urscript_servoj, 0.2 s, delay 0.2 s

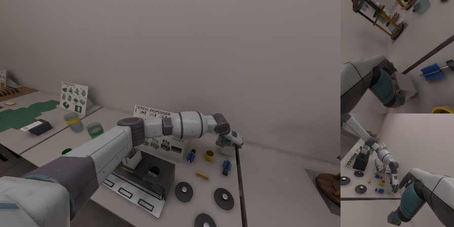R joints 126 91 -97 111 -51 57 130, 578 -421 364, 13 22 -97, 49 83 26, 60, tips 21 3 153, 21 112 154, 8 55 93. L joints 89 21 -79 83 62 -48 -23, 811 -120 88, 34 7 -94, -20 98 0, 61, tips 22 -16 153, 30 -97 155, 6 -98 155. Torso joints 480. Base. Camera 197 35 682, 76 33 -56, 39 -92 0
servoj([2.1952, 1.5931, -1.6958, 1.9313, -0.8902, 1.0025, 2.2730]) # right
rq_move(127) # right
set_thumb([0.021, 0.003, 0.153]) # right
set_index([0.021, 0.112, 0.154]) # right
set_middle([0.008, 0.055, 0.093]) # right
servoj([1.5552, 0.3609, -1.3847, 1.4436, 1.0766, -0.8335, -0.3928]) # left
rq_move(125) # left
set_thumb([0.022, -0.016, 0.153]) # left
set_index([0.030, -0.097, 0.155]) # left
set_middle([0.006, -0.098, 0.155]) # left
set_torso([0.480])
set_base([0.000, 0.000, 0.0000])

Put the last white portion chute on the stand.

servoj([2.1938, 1.5941, -1.6972, 1.9326, -0.8905, 1.0012, 2.2721]) # right
rq_move(126) # right
set_thumb([0.021, 0.004, 0.153]) # right
set_index([0.021, 0.113, 0.154]) # right
set_middle([0.008, 0.055, 0.092]) # right
servoj([1.5794, 0.3711, -1.3899, 1.4664, 1.0904, -0.8471, -0.3768]) # left
rq_move(156) # left
set_thumb([0.022, -0.036, 0.150]) # left
set_index([0.030, -0.083, 0.153]) # left
set_middle([0.006, -0.090, 0.153]) # left
set_base([0.000, 0.000, -0.0001])
